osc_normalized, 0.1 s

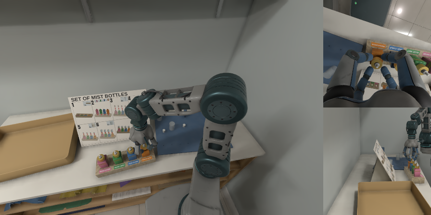R 370 175 121, 0 0 -100, 48 88 0, 38, tips 0 -29 157, 28 0 157, 0 28 157, -28 0 157. Base. Camera 20 148 717, 71 -13 -70, -18 -98 0

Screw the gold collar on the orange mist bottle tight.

[0.000, 0.000, 0.000, 0.001, 0.001, 0.343, 0.53, 0.000, 0.000, 0.000, 0.000, 0.000, 0.000, 0.000, 0.000, 0.000, 0.000, 0.000, 0.000, 0.000, 0.000, 0.000]
